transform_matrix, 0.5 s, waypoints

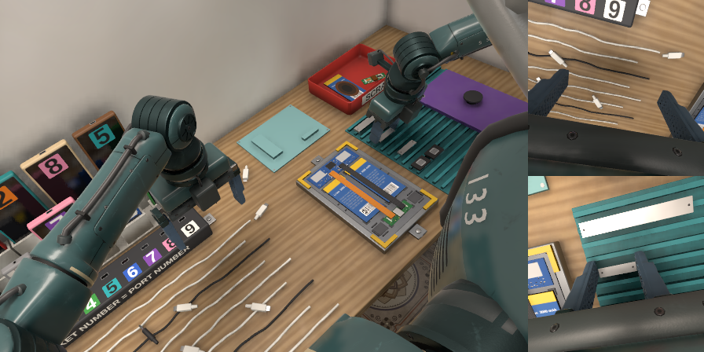R 447 -273 21, 24 0 -97, 0 -100 0, 46. L 459 144 128, 0 0 -100, 0 -100 0, 110. Base. Camera 64 247 655, 57 -32 -76, -63 -76 -16
right matrix: 0.970 0.001 0.242 0.447 0.000 -1.000 0.004 -0.273 0.242 -0.004 -0.970 0.021; gripper: 0.046
left matrix: 1.000 0.000 0.000 0.459 0.000 -1.000 0.000 0.144 0.000 0.000 -1.000 0.128; gripper: 0.110
base: 0.000 0.000 0.000

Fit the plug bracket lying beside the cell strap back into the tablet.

right matrix: 0.970 0.002 0.241 0.447 0.001 -1.000 0.003 -0.269 0.241 -0.003 -0.970 0.031; gripper: 0.035
